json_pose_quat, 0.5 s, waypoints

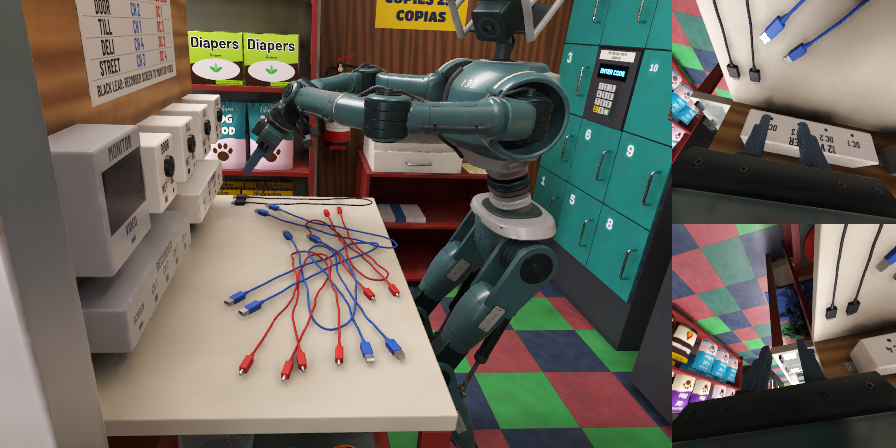R 616 -182 110, 54 0 -84, 0 100 0, 35. L 639 44 130, 57 -3 -82, 3 100 -2, 38. Base. Camera 506 1190 456, -7 -92 -38, -100 6 4
{"right": {"position": [0.616, -0.182, 0.110], "rotation": [0.283, -0.002, 0.959, 0.001], "gripper": 0.035}, "left": {"position": [0.639, 0.044, 0.130], "rotation": [0.300, 0.013, 0.954, -0.013], "gripper": 0.038}, "base": [0.000, 0.000, 0.000]}

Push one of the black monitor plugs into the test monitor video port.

{"right": {"position": [0.625, -0.201, 0.104], "rotation": [0.296, -0.002, 0.955, 0.002]}, "left": {"position": [0.660, -0.028, 0.085], "rotation": [0.298, 0.011, 0.954, -0.019], "gripper": 0.035}, "base": [-0.001, 0.000, 0.000]}
